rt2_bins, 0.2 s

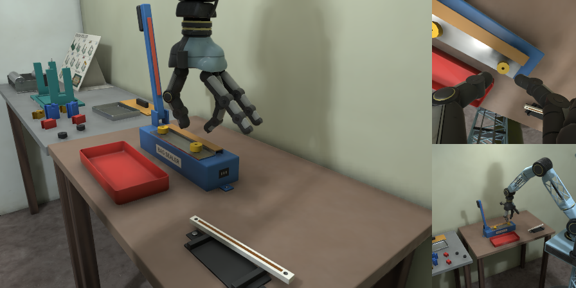R 714 51 139, -1 1 -100, 19 -98 -1, 36, tips 0 -31 176, 30 125 157, 0 28 178, -30 125 157. Camera 171 -388 355, 76 54 -36, 58 -81 1

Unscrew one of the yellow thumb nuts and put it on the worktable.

0 128 128 120 129 128 60 193 128 128 128 128 128 128 128 128 128 128 128 128
